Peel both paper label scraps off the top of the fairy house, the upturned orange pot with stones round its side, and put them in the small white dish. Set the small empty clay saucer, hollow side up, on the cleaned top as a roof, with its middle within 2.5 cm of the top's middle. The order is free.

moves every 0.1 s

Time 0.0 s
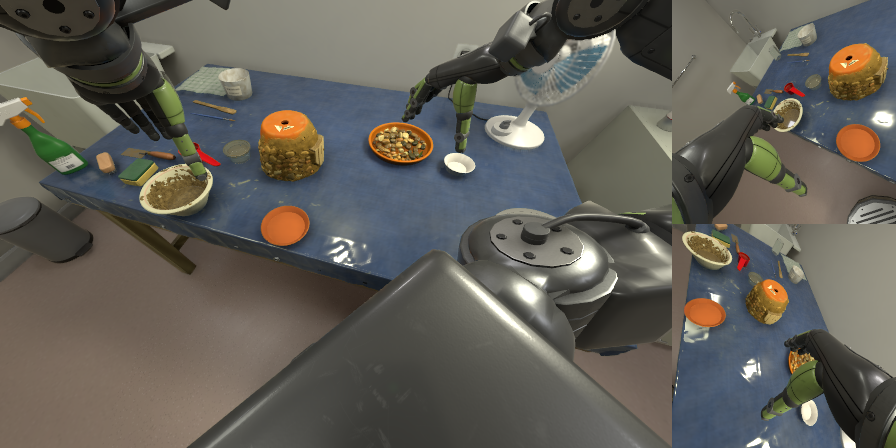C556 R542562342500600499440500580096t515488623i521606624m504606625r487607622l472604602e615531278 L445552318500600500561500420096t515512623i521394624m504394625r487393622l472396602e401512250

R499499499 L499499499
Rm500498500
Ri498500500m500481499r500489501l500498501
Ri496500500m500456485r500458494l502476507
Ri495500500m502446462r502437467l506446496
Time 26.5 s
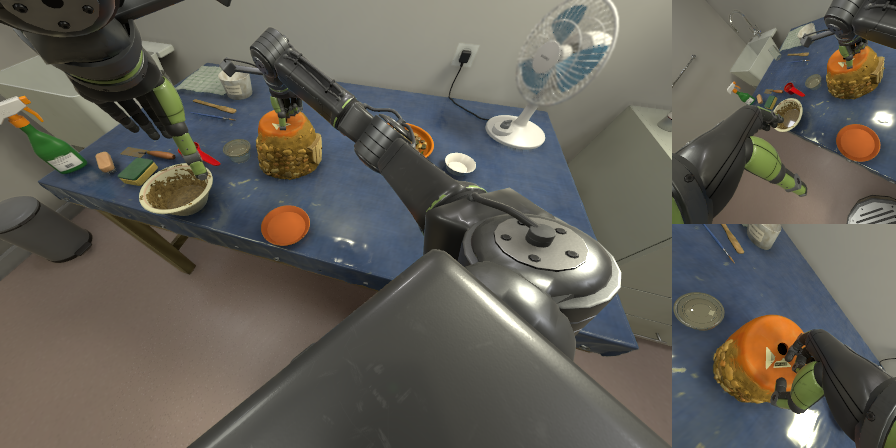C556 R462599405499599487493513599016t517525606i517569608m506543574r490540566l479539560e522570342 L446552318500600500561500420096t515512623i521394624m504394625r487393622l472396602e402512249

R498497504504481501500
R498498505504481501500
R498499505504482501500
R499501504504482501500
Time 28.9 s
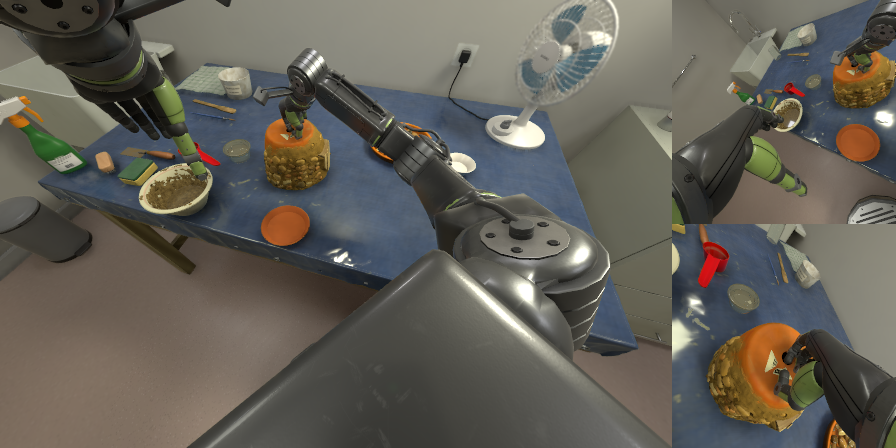C556 R469603398501600498448502585003t518536604i518564606m506543567r490540560l479540554e543580341 L446552318500600500561500420096t515512623i521394624m504394625r487393622l472396602e402512249

Rt499486504i499504502l500499505
R501498498500498500500t499488503r500501504
R501496498501494500500t500493502i500499500r500500502e504496501
R501495499501492501500e506495501
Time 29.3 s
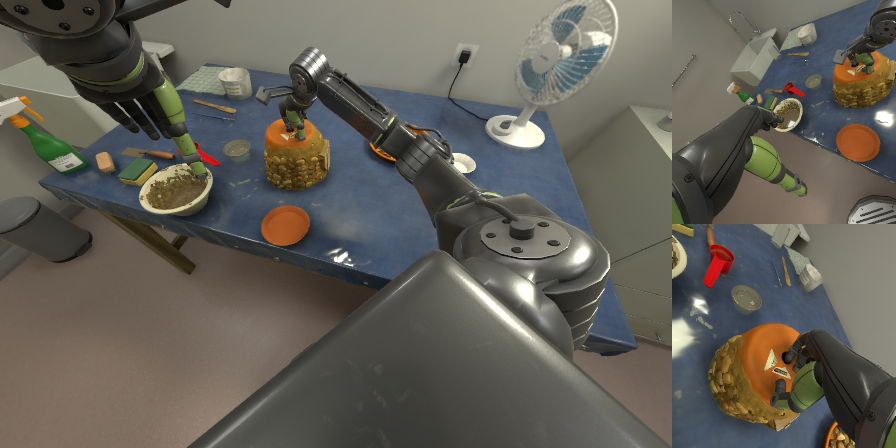C556 R469602398501600499443502582018t517523607i517567608m506543574r490540566l479539559e544580341 L446552318500600500561500420096t515512623i521394624m504394625r487393622l472396602e402512249

R501493499502491501500t500499501
R501495498501494501500t500504499
Rt500505499
hold
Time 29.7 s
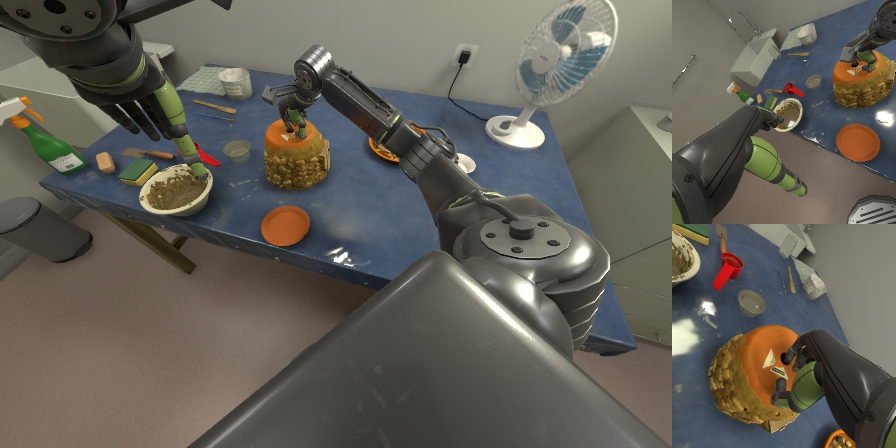C556 R469601398500600500438500578014t517526607i517567608m506543574r490540566l479539559e546579341 L446552318500600500561500420096t515512623i521394624m504394625r487393622l472396602e401512249

hold
R500501501500497499500
R500504503499494499500
R500505502
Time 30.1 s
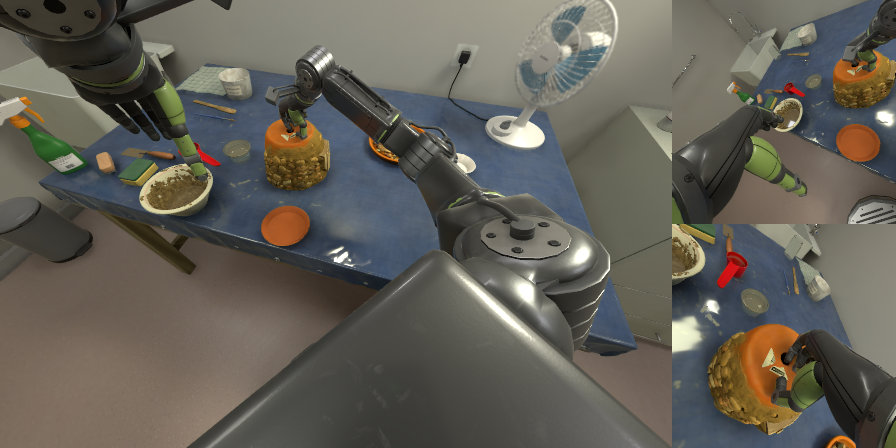C556 R470602399501600499434502575013t517527606i517567608m506543574r490540566l479539559e545579341 L446552318500600500561500420096t515512623i521394624m504394625r487393622l472396602e401512249

R500503500500498500500
R500502498
Rt500501500
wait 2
Rt501504501i501495500
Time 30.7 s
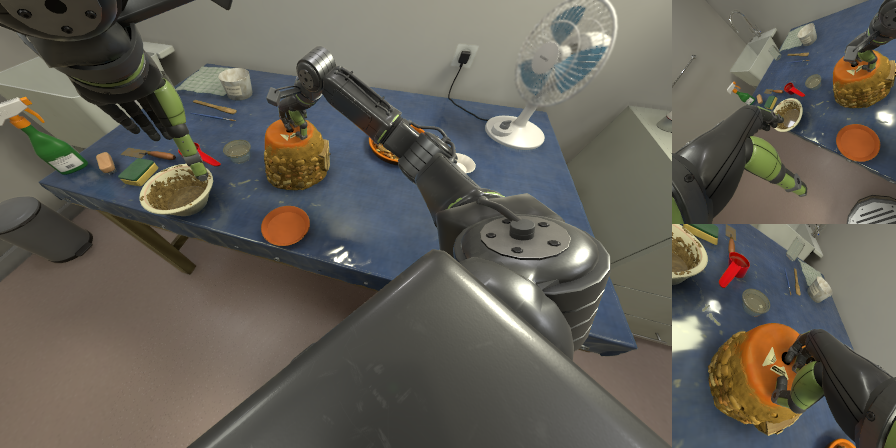C556 R469603399501600499433501574012t517528605i517567607m506543574r490540566l479539559e545579341 L446552318500600500561500420096t515512623i521394624m504394625r487393622l472396602e401512250

hold
Ri500495500
Ri499500500
Rt500502500
Rt500501499i501496498r500501499
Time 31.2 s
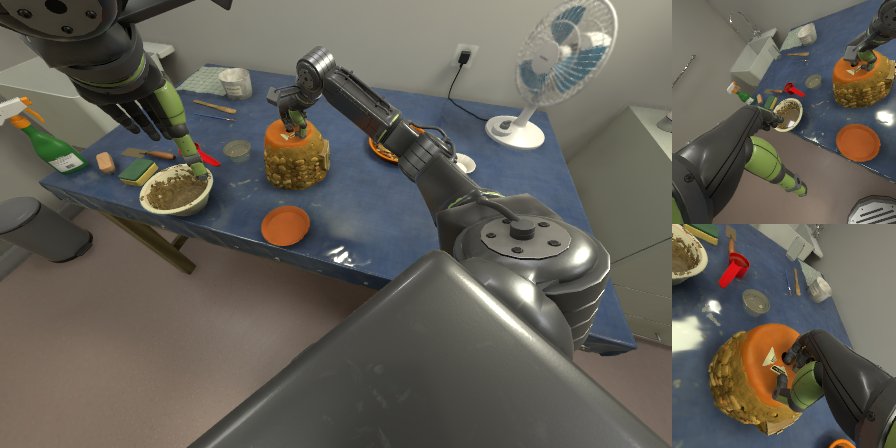C556 R469603399501600499433501574008t517531606i518564608m506543574r490540566l479539559e545579341 L446552318500600500561500420096t515512623i521394624m504394625r487393622l472396602e401512250

Rt501507497i502489495m500500497r500500497l500501498
Rt501513494i503483491l501500497
Ri503485492m500500497r500500497l501500497
Rt501508497i502487494m500500497r500500497l501501498
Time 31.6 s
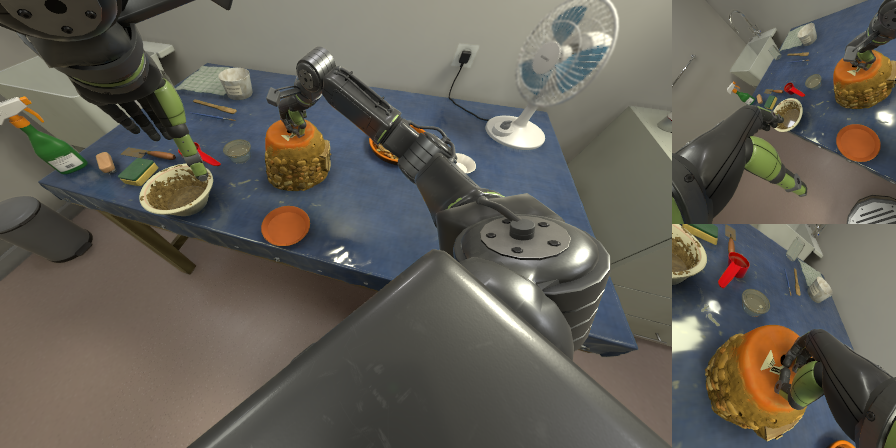C556 R469603399501600499433501574000t518541601i519554603m506543571r491540563l479539557e546579341 L446552318500600500561500420096t515512623i521394624m504394625r487393622l472396602e402512249

Rt499492504i498508505m500500502r500500502l500500502
Rm500500502r500500502l500500503
Rt499492504l500500502
Ri499506503m500500502r499500502l500500502
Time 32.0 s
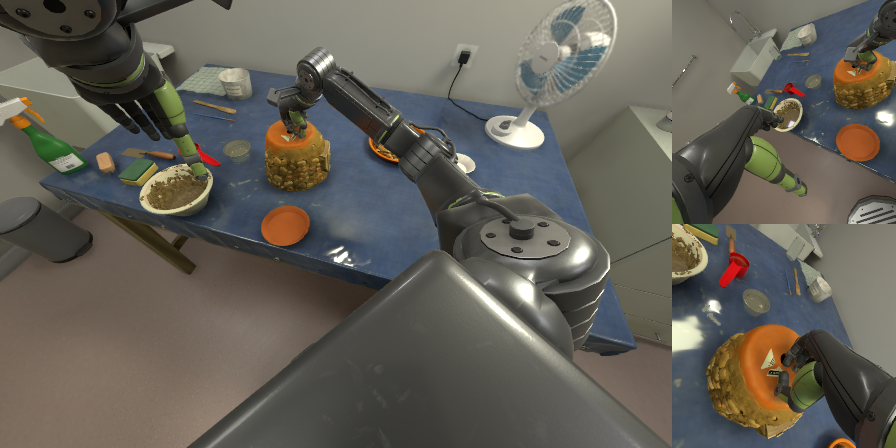C556 R469603399501600499433501574002t517534605i519558606m507543572r491540564l479540558e545579342 L446552318500600500561500420096t515512623i521394624m504394625r487393622l472396602e401512250

R499499499i499506503
Rt501499502 L500499499
Rt501499502i499500500
Rt501499502i500498499
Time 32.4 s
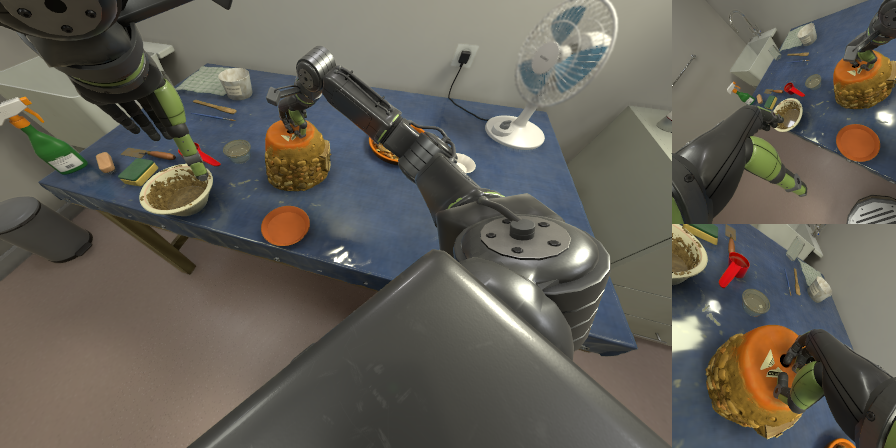C556 R469602399501600499433501574005t517533606i517564609m507543574r490540566l479539560e545579341 L446552318500600500561500420096t515512623i521394624m504394625r487393622l472396602e401512250

hold
Rt501497501i500500499
R500499499500502500500t500491503i499504500
R500498499501506500500t500490503
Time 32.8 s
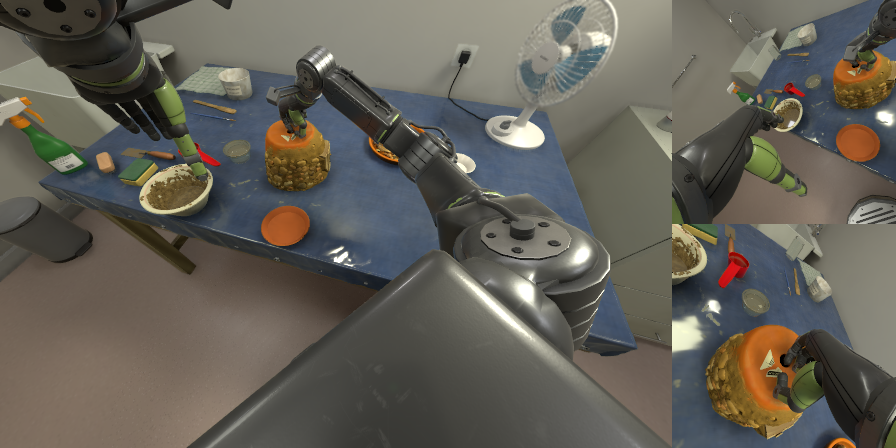C556 R470602399501600499434501575007t518532606i518564608m507543574r490540566l479539560e545579341 L446552318500600500561500420096t515512623i521394624m504394625r487393622l472396602e401512250

R500496498501511500500t500491502i500503500
R500496497501515500500t500494500
R499494497501518500500t500497499
R499494497501519500500t500503499
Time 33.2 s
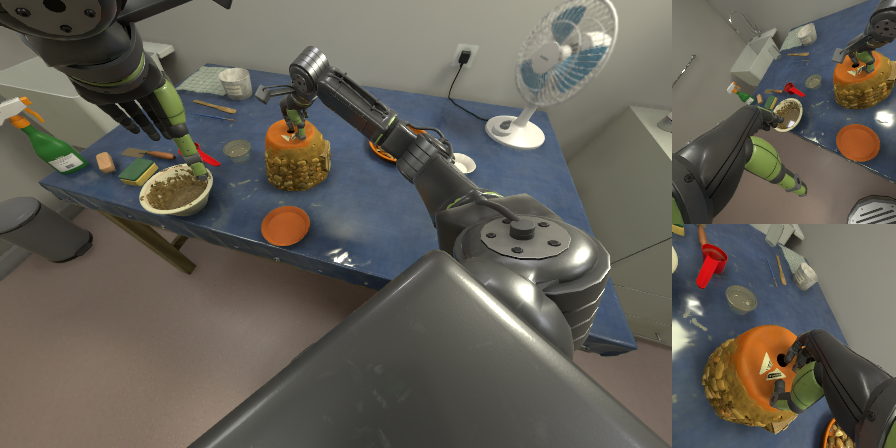C556 R470601398501600500451501587017t518522608i518566608m507543574r490540566l479539560e544579341 L446552318500600500561500420096t515512623i521394624m504394625r487393622l472396602e401512249

R499494496501518500500t500504499
R499495495501518500500t500504499
R499496495501519500500
R499497494501519500500
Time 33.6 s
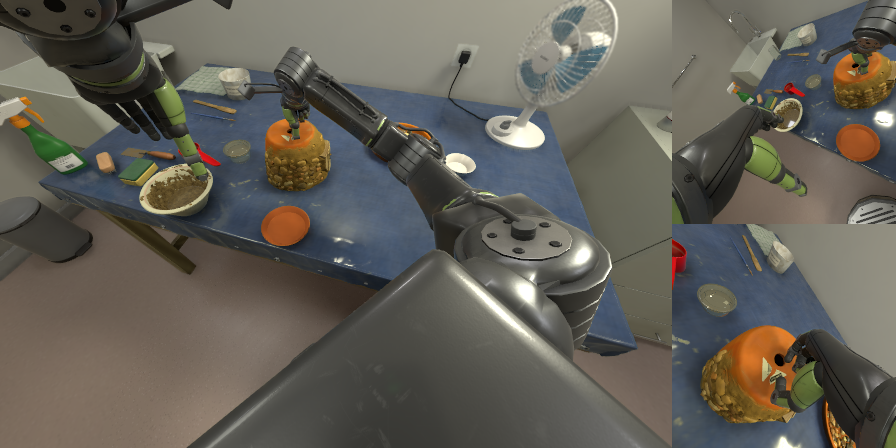C556 R469600397500600500477500597013t518527607i518566608m507543574r490540566l479539560e540580341 L446552318500600500561500420096t515512623i521394624m504394625r487393622l472396602e401512250

R499497494501519500500
R499497494501518500500
R500498494500518500500
R500499493500519500500
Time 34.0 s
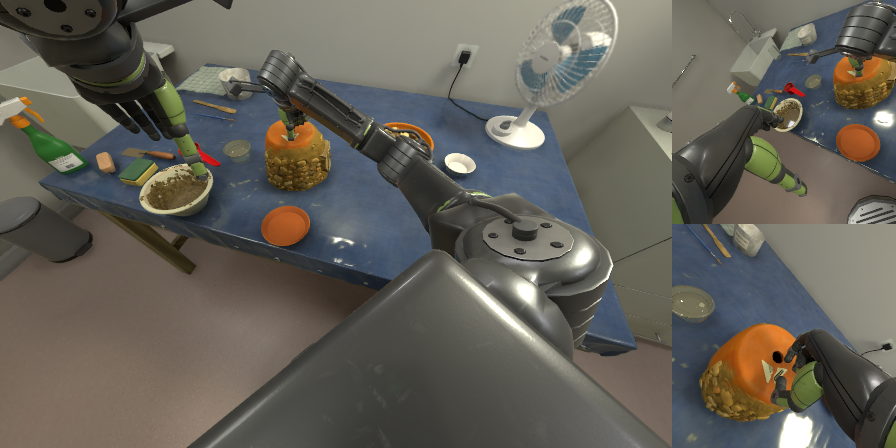C556 R469599395500600501504499600013t518527606i518566608m507543574r490540566l479539560e534580341 L446552318500600500561500420096t515512623i521394624m504394625r487393622l472396602e402512250

R499499493501519500500
R499499494501518499500
R499498494501518499500e483495499
R499498494501519500500
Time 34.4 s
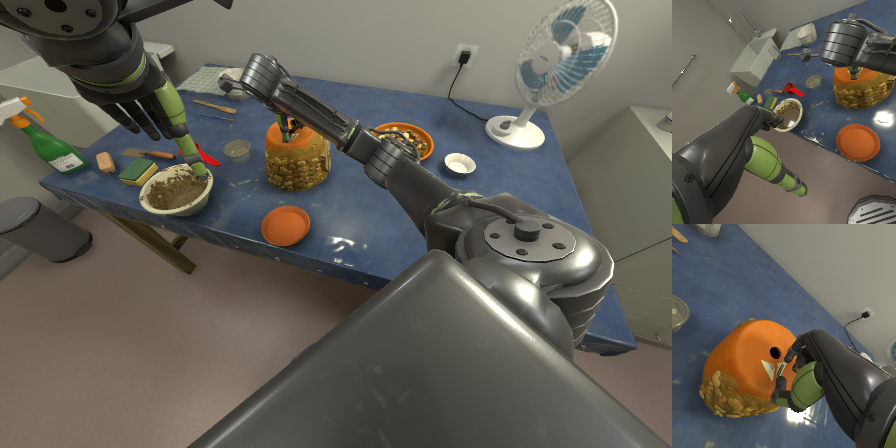C556 R469599393501600502532498595013t518527606i518566608m507543574r490540566l479539560e527580340 L446552318500600500561500420096t515512623i521394624m504394625r487393622l472396602e402512250

R500499494501518500500
R498500493500517500500e489484504
R499499495500512500500e498477508
R502499498500506500500e502486505
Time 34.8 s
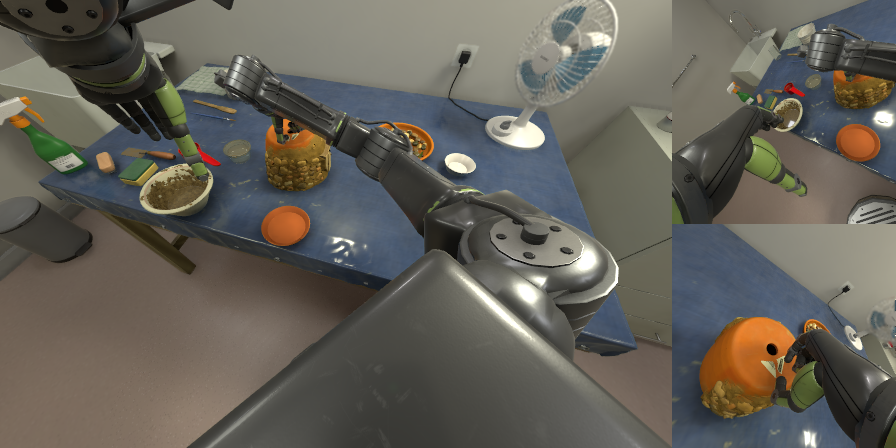C556 R469600391501600502554497584013t518527606i518566608m507543574r490540566l479539560e523574341 L446552318500600500561500420096t515512623i521394624m504394625r487393622l472396602e402512250

hold
R501500498500500500500
hold
hold
Rt499499500i499502500
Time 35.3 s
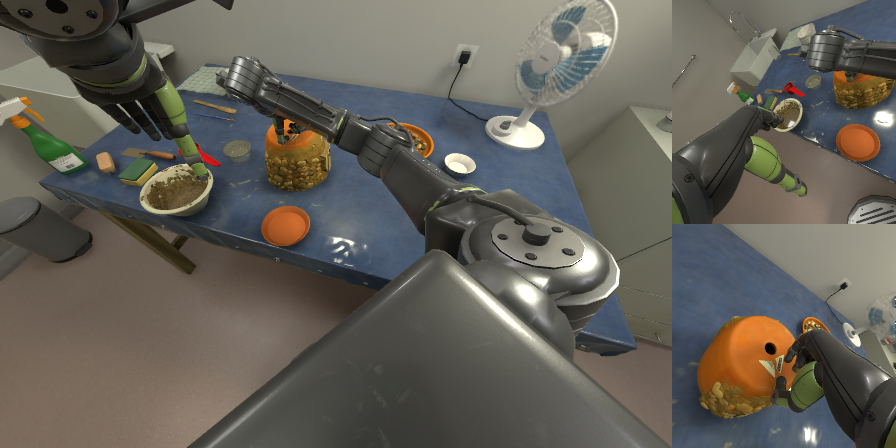C556 R469600391501600502555498584013t518527606i518567608m507543574r490540566l479539560e524574342 L446552318500600500561500420096t515512623i521394624m504394625r487393622l472396602e402512250

R501499500500503500500t499493501i499507500
R502500501500506500500i499507500e497494501
R503500501501507500500t499495500e498490503
R505500502501507499500e499489503
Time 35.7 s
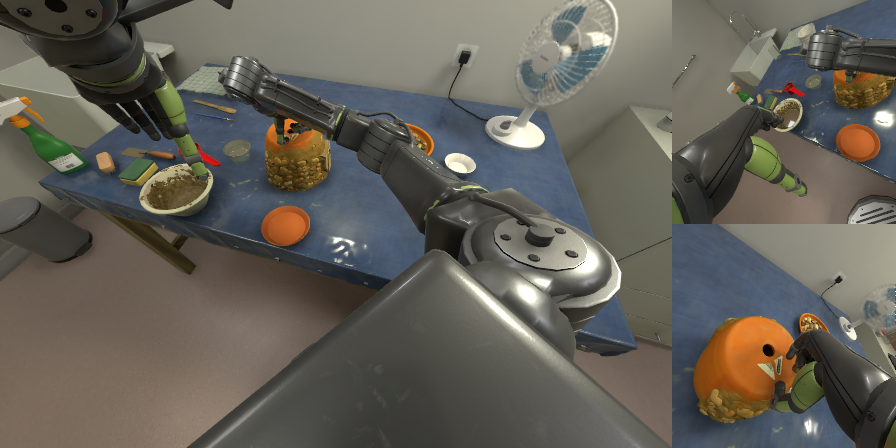C556 R470601392501600503561497579023t516520607i516574608m507543574r490540566l479539560e523571342 L446552318500600500561500420096t515512623i521394624m504394625r487393622l472396602e402512250

R505501502500508499500e498489502
R504501502500508500500e497489502
R504500501501507500500e497493501
R503500501501505500500e497494501
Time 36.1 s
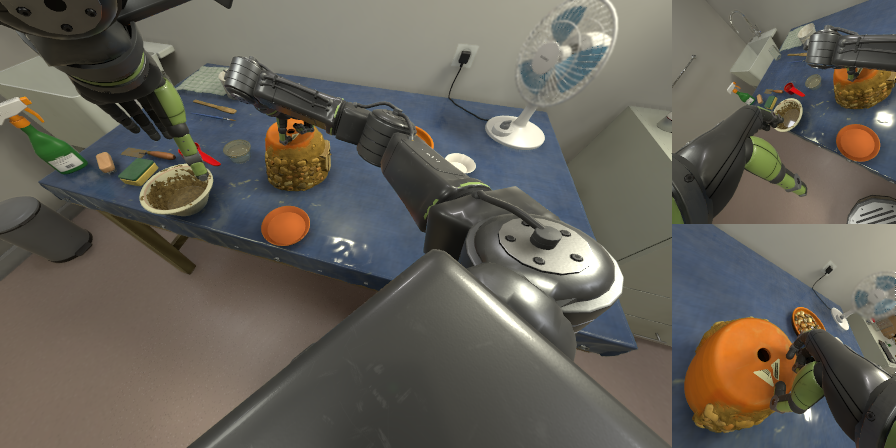C556 R472602393502600503570496572024t516520607i516574608m507543574r490540566l479539560e523568343 L446552318500600500561500420096t515512623i521394624m504394625r487393622l472396602e402512250

R501502500500503500500
R500503499
R500502498
hold
hold
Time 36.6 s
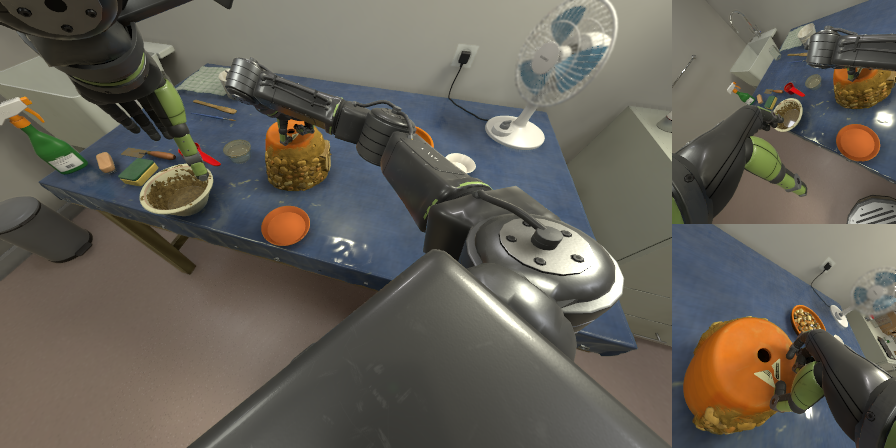C556 R472602394502600502571497570023t516521606i516574608m507543574r490540566l479539560e523567343 L446552318500600500561500420096t515512623i521394624m504394625r487393622l472396602e402512250

R501501500t500499500
R502501502
R503500504t500499501
R503500505t501499501
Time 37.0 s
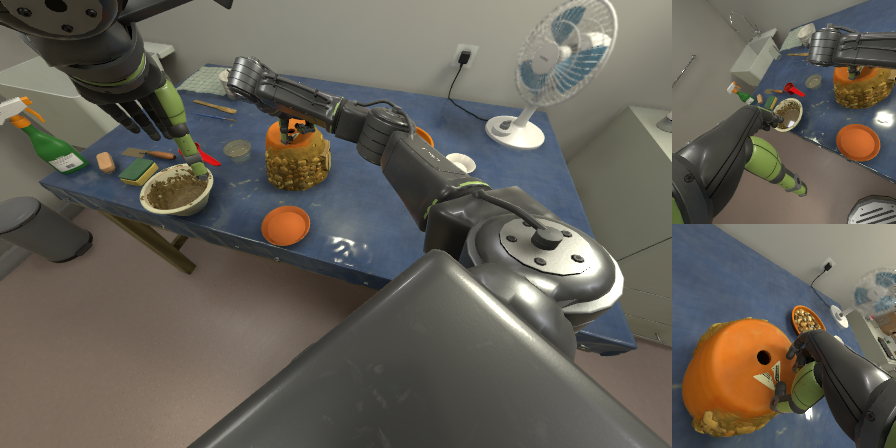C556 R473602395502600502571497570024t516519606i516574608m507543574r490540566l479539560e523567343 L446552318500600500561500420096t515512623i521394624m504394625r487393622l472396602e402512250

R503501504
R503501504
R503501503
hold
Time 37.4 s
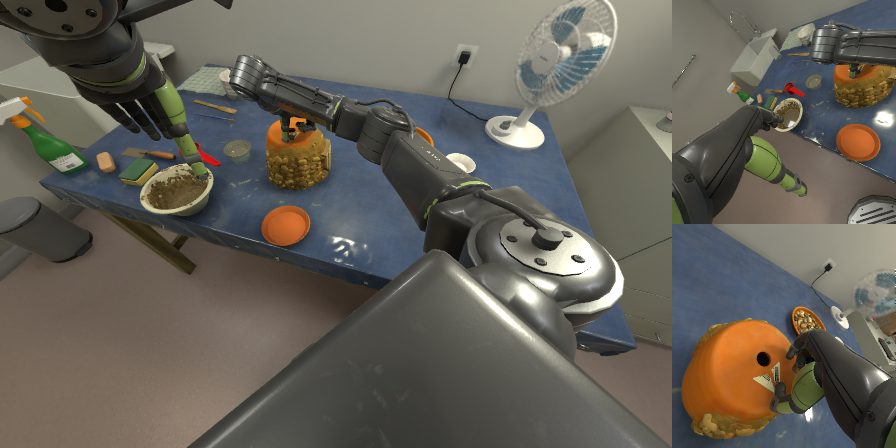C556 R473602397502600502571497571025t516519607i516574608m507543574r490540566l479539560e523566344 L446552318500600500561500420096t515512623i521394624m504394625r487393622l472396602e402512250

Rt502501500
L500499499
hold
R502503501500500500500t502501500
R502504502499500501500t501502500
R503504502497500503500
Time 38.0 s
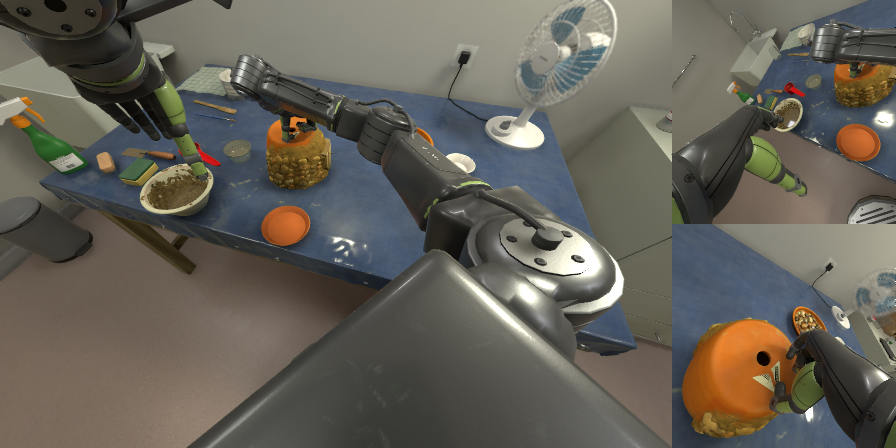C556 R473603397501600502571498571024t516519606i516574608m507543574r490540566l479539560e523566344 L446552318500600500561500420096t515512623i521394624m504394625r487393622l472396602e402512250

R503503502495500505500
R503502501495500504500
R502501500
R500497498500500499500
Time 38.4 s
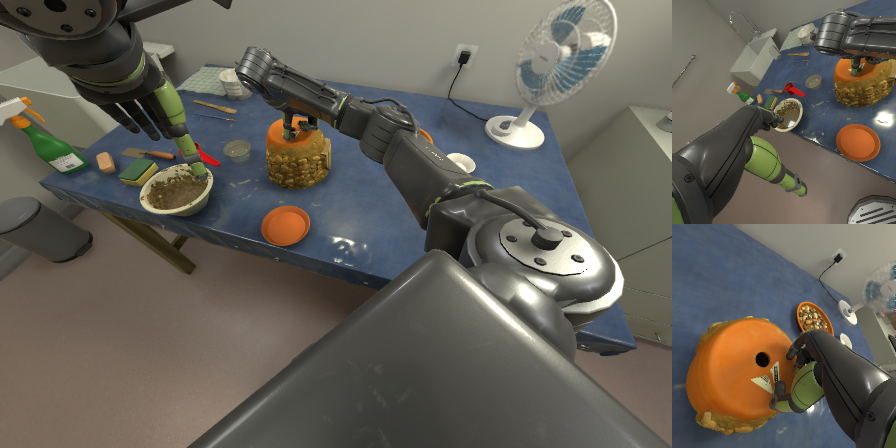C556 R474602397496600496571506571022t517521607i517572606m507543574r490540566l479539560e524566344 L446552318500600500561500420096t515512623i521394624m504394625r487393622l472396602e401512250

R499494497503500497500t499499500i499503502
R498494495505500496500
R498496493505500496500
R498498494503500497500
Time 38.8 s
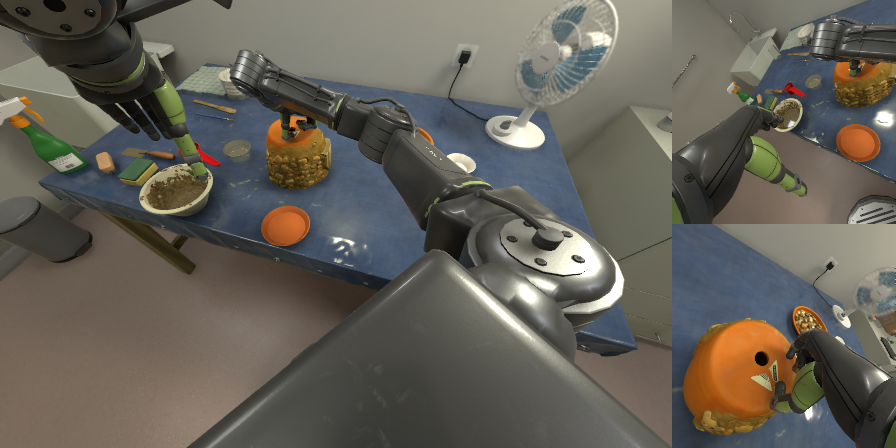C556 R473601396501600502571498571024t516520607i516575608m507543574r490540566l479539560e523566343 L446552318500600500561500420096t515512623i521394624m504394625r487393622l472396602e402512249

R499499497
hold
hold
R500499499500494500500
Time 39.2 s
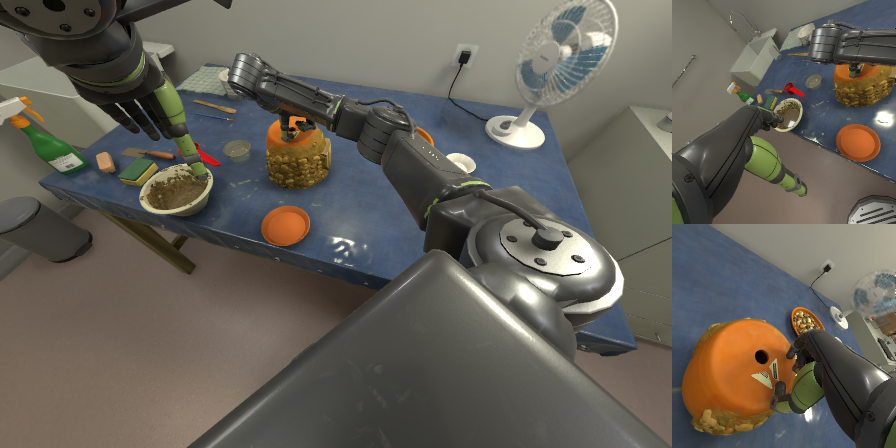C556 R473601396502600503570497571024t516520607i516575608m507543574r490540566l479539560e523566343 L446552318500600500561500420096t515512623i521394624m504394625r487393622l472396602e402512249

R499499499500488500500
R499499500500484500500
R499499500500482500500
R499499500500481500500
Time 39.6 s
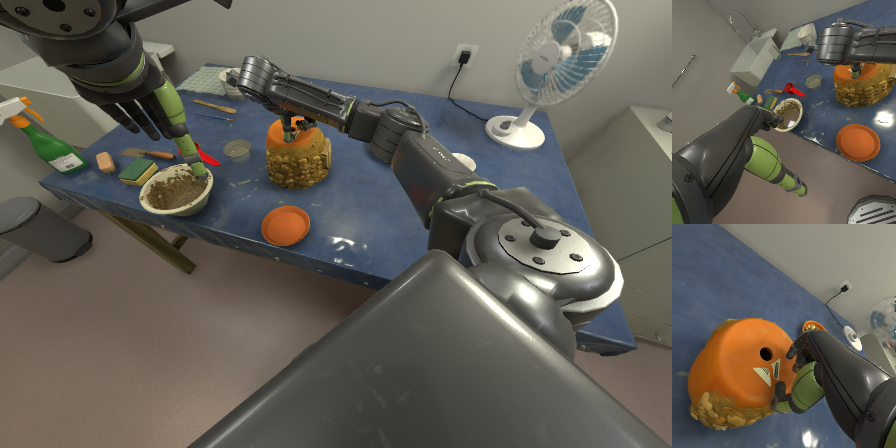C556 R473601396501600503551497586024t516520607i516575608m507543574r490540566l479539560e529567344 L446552318500600500561500420096t515512623i521394624m504394625r487393622l472396602e402512250

R499499500500482500500
R499499500500485500500e514497502
R499499500500488500500
R499501499500493500500
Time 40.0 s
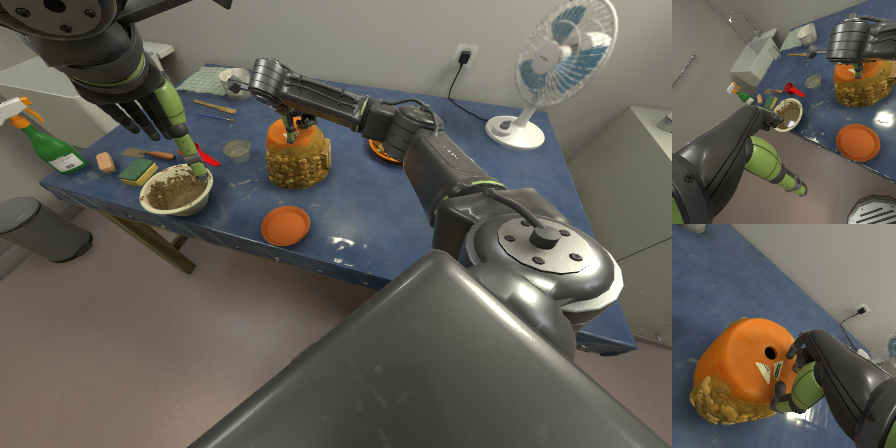C556 R472602397501600503532496595024t516520607i516575608m507543574r490540566l479539560e535567345 L446552318500600500561500420096t515512623i521394624m504394625r487393622l472396602e401512249

R500503499
R500502502
R501501505i500499499
R500501505
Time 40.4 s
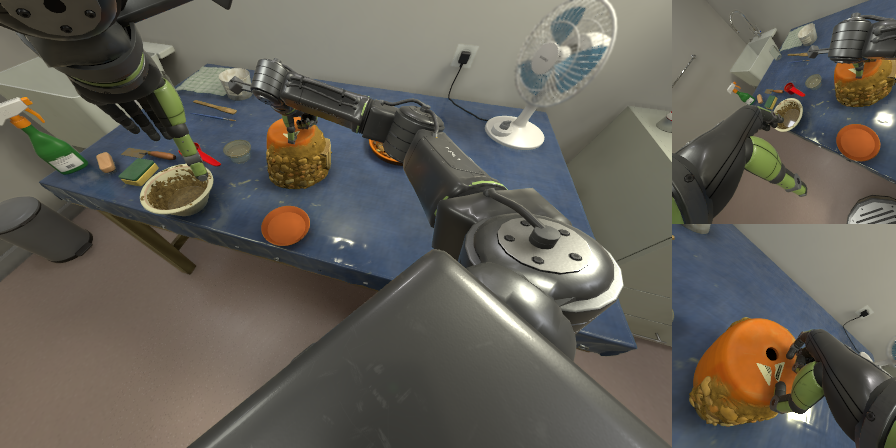C556 R472602399501600503531497595024t516520606i516574608m507543574r490540566l479539560e536567345 L446552318500600500561500420096t515512623i521394624m504394625r487393622l472396602e401512250

R499501505
R498501504t501500500
R497500504
R498500503
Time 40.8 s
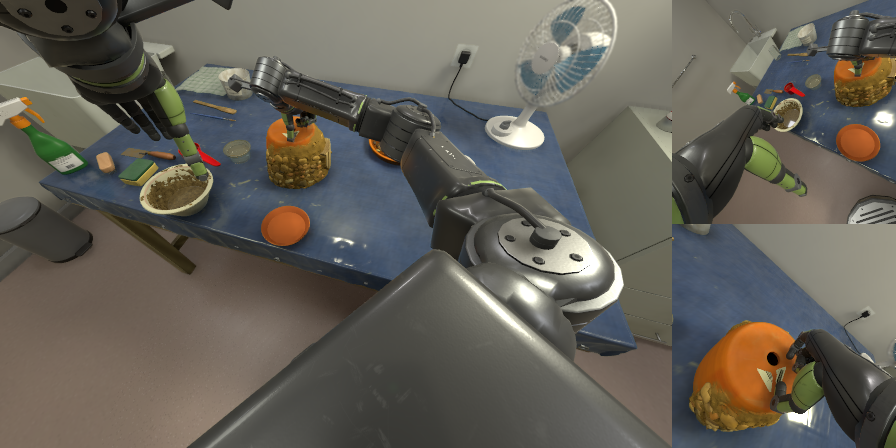C556 R471603401501600503531497595024t516520606i516574607m507543574r490540566l479539560e534567345 L446552318500600500561500420096t515512623i521394624m504394625r487393622l472396602e401512250

R498500503
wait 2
Rt502500501
hold
R500500499501501500500
